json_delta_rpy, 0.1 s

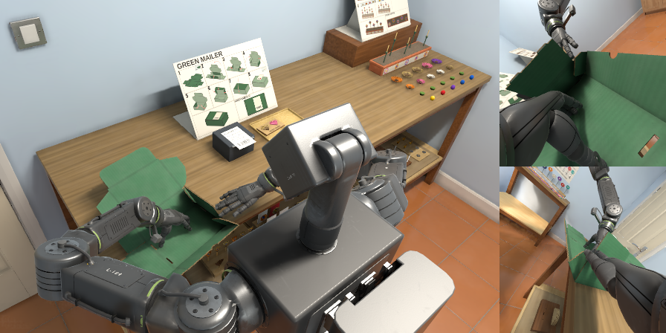R 435 -157 834, 7 20 -98, 31 93 21, 28, tips 47 87 62, 33 124 75, 1 132 81, -15 119 85, -33 103 72. L 497 50 814, 1 -1 -100, -7 100 -1, 81, tips 13 10 103, 18 -89 104, 2 -86 105, -11 -90 102, -24 -88 86. Base. Camera -186 364 1770, 56 -48 -67, -62 -79 5

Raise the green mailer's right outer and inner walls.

{"right": {"position": {"x": -3.7, "y": -6.4, "z": 13.7}, "rotation": {"roll": 0.1, "pitch": 0.3, "yaw": -1.0}, "grip": 0.31, "index": {"index_x": -1.0, "index_y": -1.2, "index_z": 1.1}, "middle": {"middle_x": 2.4, "middle_y": -1.2, "middle_z": 0.5}}, "left": {"middle": {"middle_x": 0.7, "middle_y": -1.5, "middle_z": 0.2}}}
